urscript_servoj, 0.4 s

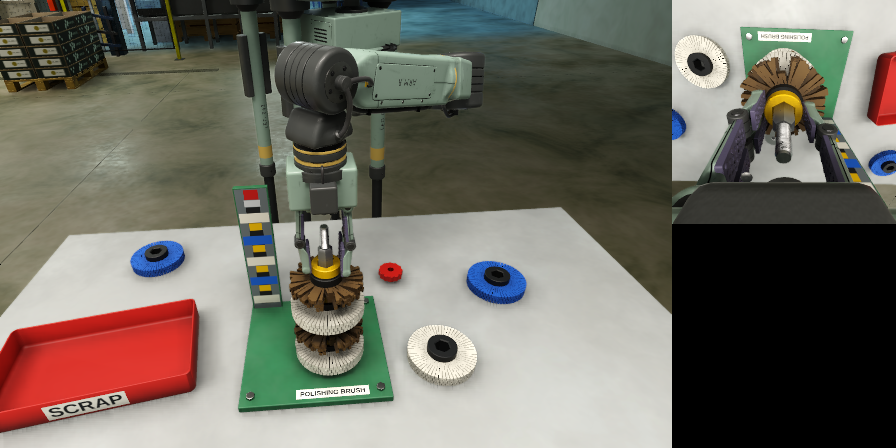R joints 8 105 83 70 78 101 130, 656 -426 207, 0 0 -100, -50 -87 0, 40. Torso joints 616. Base. Camera 1049 -675 563, -69 47 -54, 58 82 -3
servoj([0.1452, 1.8407, 1.4548, 1.2198, 1.3530, 1.7662, 2.2639])
rq_move(171)
set_torso([0.616])
set_base([0.000, 0.000, 0.0000])

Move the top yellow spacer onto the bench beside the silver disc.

servoj([0.1820, 1.9091, 1.4231, 1.1221, 1.3206, 1.8403, 2.3027])
rq_move(254)
set_base([0.000, 0.000, -0.0001])
